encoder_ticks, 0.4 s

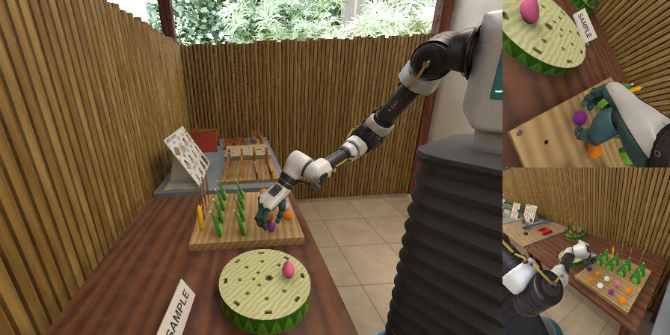R joints -18 39 103 19 -47 12, 368 -443 35, 0 -18 -98, 100 1 0, 41, tips 15 19 124, 24 75 126, 7 75 125, -10 41 66, -21 39 59. Torso joints 448. Base. Camera 788 150 493, -48 -81 -33, -85 52 -4
1839,2489,3223,2267,1510,2186,41,15,19,124,24,75,126,7,75,125,-10,41,66,-21,39,59,448,0,0,2048

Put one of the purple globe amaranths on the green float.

1847,2470,3202,2261,1521,2169,23,15,27,124,24,62,125,6,66,125,-10,40,65,-21,39,59,448,0,0,2048
